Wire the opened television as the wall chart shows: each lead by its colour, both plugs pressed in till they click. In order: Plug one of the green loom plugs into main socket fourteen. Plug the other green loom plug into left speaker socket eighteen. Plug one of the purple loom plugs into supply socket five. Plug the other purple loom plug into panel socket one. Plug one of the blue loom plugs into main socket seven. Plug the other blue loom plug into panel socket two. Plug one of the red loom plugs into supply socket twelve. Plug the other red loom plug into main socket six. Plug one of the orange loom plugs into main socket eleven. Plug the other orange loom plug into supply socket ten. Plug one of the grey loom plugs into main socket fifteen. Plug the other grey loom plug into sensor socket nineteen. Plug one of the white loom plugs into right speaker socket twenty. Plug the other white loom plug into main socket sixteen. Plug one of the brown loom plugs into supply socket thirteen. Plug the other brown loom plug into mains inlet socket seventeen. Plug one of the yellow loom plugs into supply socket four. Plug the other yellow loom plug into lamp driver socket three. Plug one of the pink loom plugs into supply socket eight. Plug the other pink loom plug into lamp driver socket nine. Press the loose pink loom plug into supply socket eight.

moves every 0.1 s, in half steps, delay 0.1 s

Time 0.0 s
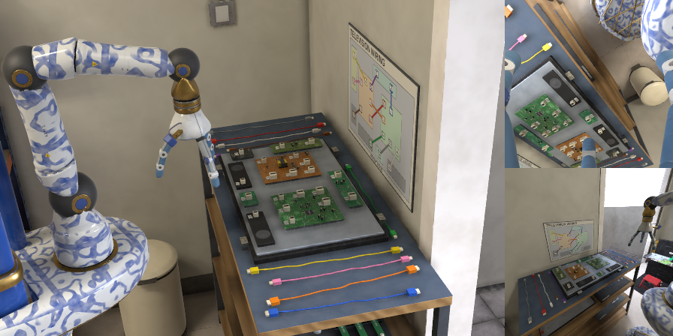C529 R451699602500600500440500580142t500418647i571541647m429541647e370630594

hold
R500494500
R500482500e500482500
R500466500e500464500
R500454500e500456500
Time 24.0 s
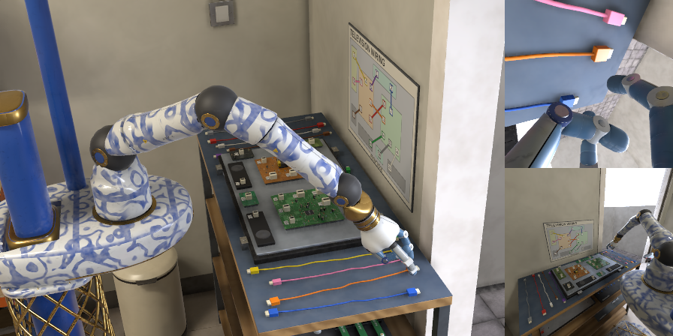C529 R568755575559581505581441499043t500529603i526515647m474515646e466656580

R497498494493468480500
R498498496497480486500
hold
hold
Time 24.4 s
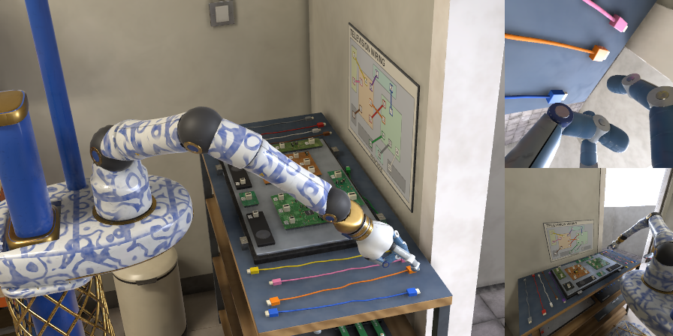C529 R568754574566574513573433515044t500529603i526515647m474515646e460660569

hold
hold
Ri495497500m505498500
hold
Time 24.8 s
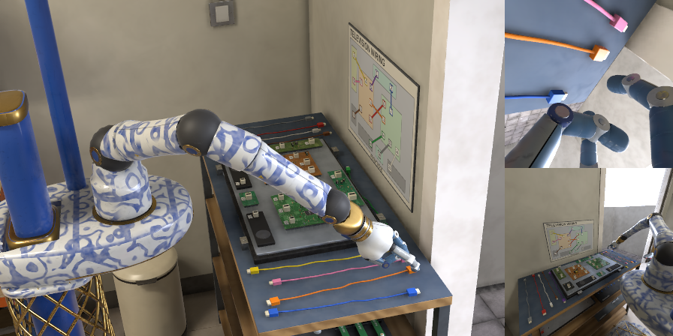C529 R568754574566574513573433514043t500529603i526515647m474515646e460661569

Rm504498500
hold
hold
hold
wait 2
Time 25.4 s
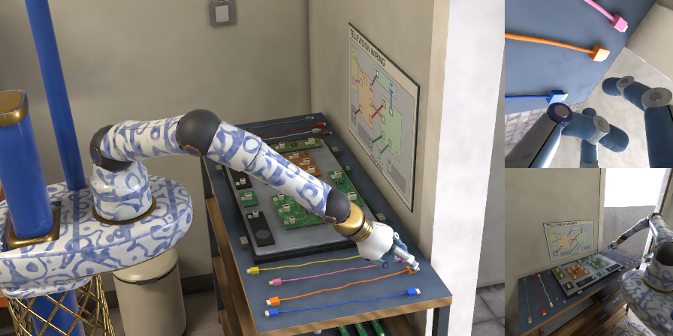C529 R568754574566574513573433514037t500529603i521512647m478513646e460661569

hold
R497492500499500504500
R493482502496500513500
R489466503494500524500
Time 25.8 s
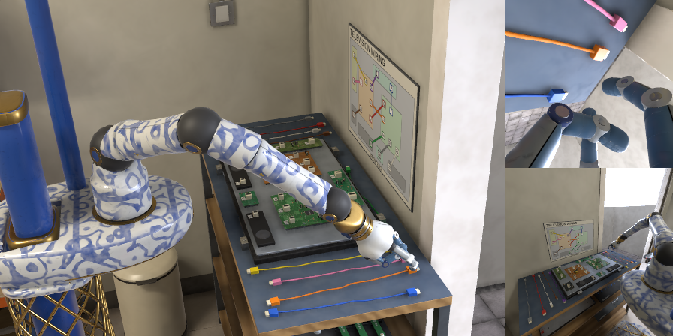C529 R567753574562577512576436515036t500529603i521512647m478513646e461658571

R487452505493500534500
R482438505491500546500
R479430505490502553500
R479432505489502550500
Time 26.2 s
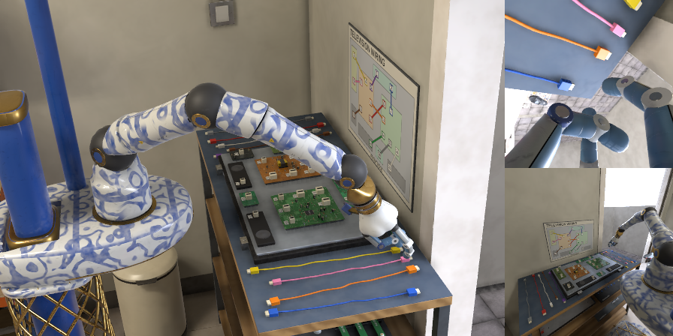C529 R563741575536593507591464519036t500529603i521512647m478513646e466651585

R480446507491502543500
R487464505494500530500
R492476503495500520500
R494490500
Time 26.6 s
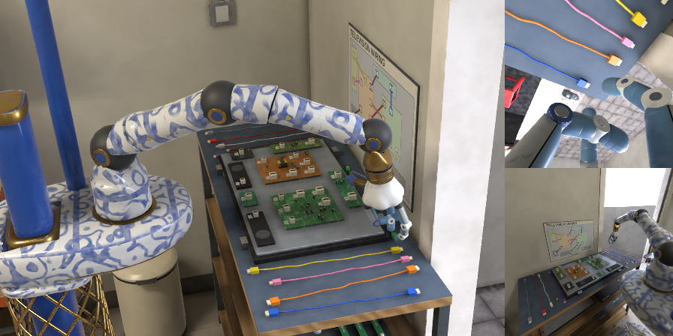C529 R559733576515599503597485520036t500529603i521512647m478513646e471655591

R499498501499500504500
hold
hold
R502500507499508499500
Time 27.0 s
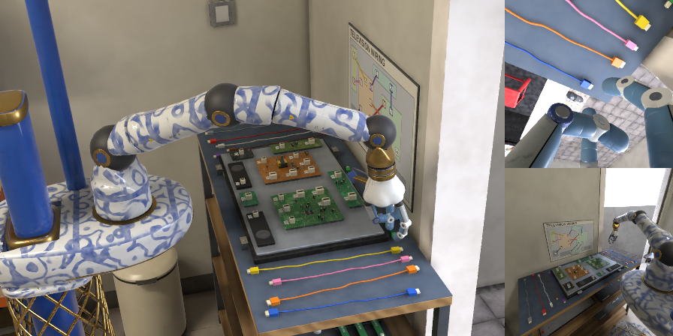C529 R559732576511599502597488520036t500529603i521512647m478513646e473657592

R504502517496518496500
R506504532493530490500
R508506551489542485500e488454540
R510506563488554481500
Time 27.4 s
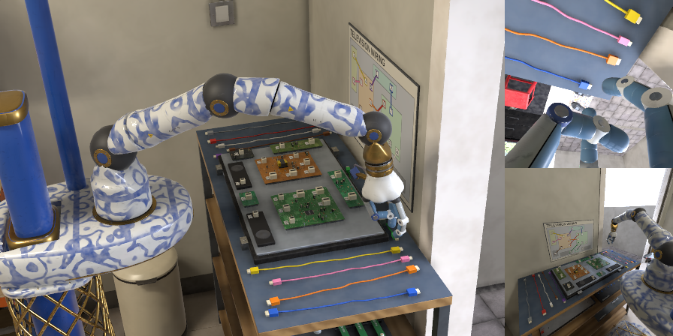C529 R560733581516599496599484503036t500529603i521512647m478513646e472653596

R513508572488562475500
R512514576487562472500
R510518577490558472500
R511526580493550475500
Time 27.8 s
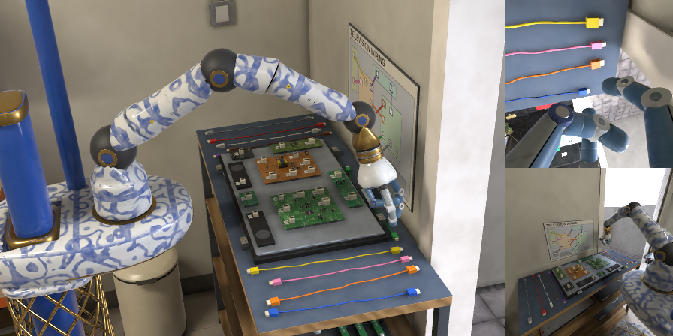C529 R563737599528593476583464458036t500529603i521512647m478513646e471644618

R511532580495540476500
R510540575495532479500
R509546568496526483500
R511548553498518487500
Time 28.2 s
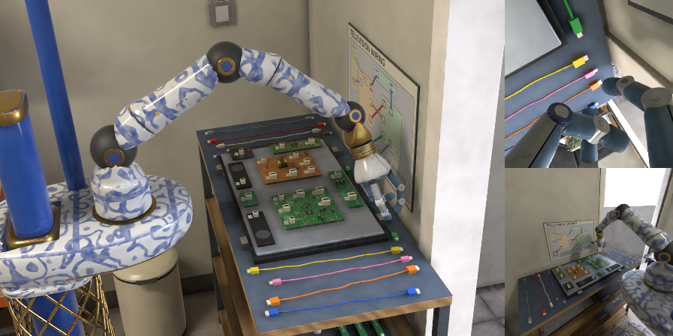C529 R564744613533588466565452441036t500529603i521512647m478513646e472648633

R513542536497510492500
R511530518498504496500
R507520507
R504510501
